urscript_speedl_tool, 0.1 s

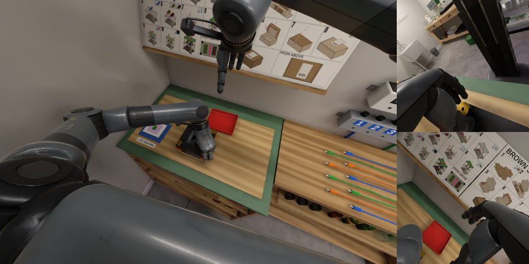R 77 261 377, 0 100 0, 27 0 96, 96, tips 17 -13 122, 29 106 123, 6 107 125, -18 107 121. L 22 611 296, 0 100 0, -44 -1 90, 35, tips 17 -21 124, 26 -72 124, 6 -72 124, -13 -40 66. Base. Head 16 56. Camera 714, 0 83 56, 100 0 0

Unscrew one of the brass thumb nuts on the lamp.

speedl(in_tool([0.000, 0.000, 0.000, 0.00, 0.00, 0.00]), a=5) # right
rq_move(0) # right
set_thumb([0.000, 0.000, 0.000]) # right
set_index([0.000, 0.000, 0.000]) # right
set_middle([0.000, 0.000, 0.000]) # right
set_ring([0.000, 0.000, 0.000]) # right
speedl(in_tool([0.000, 0.000, 0.000, 0.02, 0.00, 0.06]), a=5) # left
rq_move(162) # left
set_thumb([0.000, 0.000, 0.000]) # left
set_index([0.000, 0.000, 0.000]) # left
set_middle([0.000, 0.000, 0.000]) # left
set_ring([0.000, 0.000, 0.000]) # left
set_base([0.000, 0.000, 0.00])
set_head([0.00, 0.00])
